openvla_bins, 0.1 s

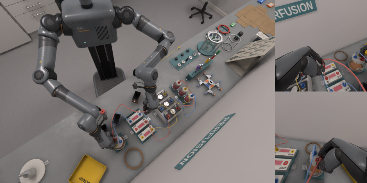R -146 291 796, 34 25 90, 33 87 -37, 23, tips 16 28 124, 25 65 125, 6 70 126, -13 41 66. L 47 109 770, -34 57 75, -61 -74 28, 0, tips 17 -43 123, 25 -62 127, 6 -33 114, -14 -43 56. Base. Camera 1780, 6 -40 -92

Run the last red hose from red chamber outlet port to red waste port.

129 127 125 128 125 129 68 128 128 128 128 128 128 128 128 129 128 128 128 128 128 128 128 128 128 0 128 128 128 128 128 128 128 128 128 128 128 128 128 128 128
